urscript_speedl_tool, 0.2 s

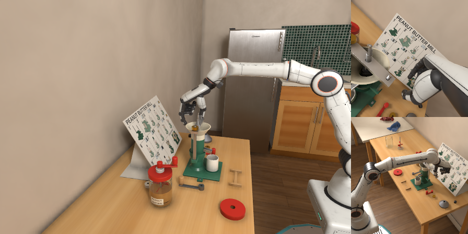R 76 390 1006, 0 100 0, -100 0 9, 25, tips 21 34 177, 21 99 178, 8 62 105, -14 57 94, -30 56 84. Base. Camera 568, 0 34 94, 100 1 0

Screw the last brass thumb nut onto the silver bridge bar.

speedl(in_tool([-0.083, -0.141, 0.181, 0.01, 0.01, -0.14]), a=5)
rq_move(208)
set_thumb([0.000, 0.000, 0.000])
set_index([0.000, 0.000, 0.000])
set_middle([0.000, 0.000, 0.000])
set_ring([0.000, 0.000, 0.000])
set_little([0.000, 0.000, 0.000])
set_base([0.000, 0.000, 0.00])
